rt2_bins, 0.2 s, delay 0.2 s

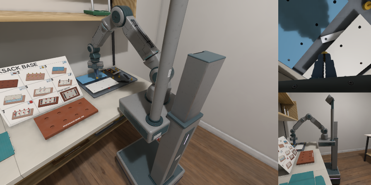R 577 198 86, 1 0 -100, -57 -82 0, 3. Base. Camera -375 513 593, 64 -53 -56, -59 -80 8

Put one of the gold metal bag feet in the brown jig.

0 101 166 128 129 129 126 254 128 128 128
